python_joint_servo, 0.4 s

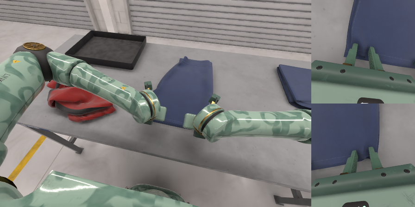R joints 81 32 -95 131 79 -116 139, 421 -98 819, 43 -1 -90, -3 -100 0, 30. L joints 94 28 -107 127 77 -100 135, 434 78 819, 43 -2 -90, -4 -100 0, 29. Torso joints 246. Base. Head 12 54. Camera 176 15 1270, 57 12 -81, 20 -98 0
right.servo_j([1.414, 0.562, -1.664, 2.281, 1.387, -2.018, 2.428])
right.gripper.move(0.030)
left.servo_j([1.638, 0.480, -1.868, 2.215, 1.352, -1.751, 2.358])
left.gripper.move(0.029)
torso.move(0.246)
base.move(0.000, 0.000, 0.000)
head.move(0.202, 0.949)

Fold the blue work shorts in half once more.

right.servo_j([1.409, 0.550, -1.666, 2.267, 1.383, -2.013, 2.424])
right.gripper.move(0.022)
left.servo_j([1.634, 0.468, -1.868, 2.199, 1.357, -1.749, 2.355])
left.gripper.move(0.023)
